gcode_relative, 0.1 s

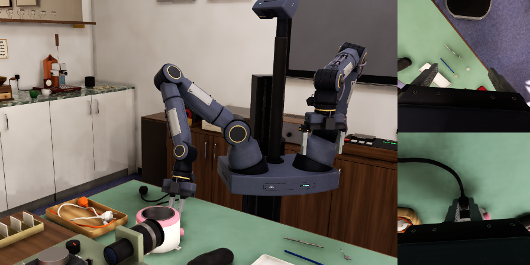R 312 -477 38, 36 -21 -91, 51 86 0, 21. L 445 -21 300, 0 0 -100, 0 100 0, 110. Camera 1625 -618 657, -96 16 -24, 16 99 2

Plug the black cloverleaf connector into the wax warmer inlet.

T1 G91 G1 X0.3 Y-0.2 Z0.2 A0.0 B0.0 C0.0 S0.1
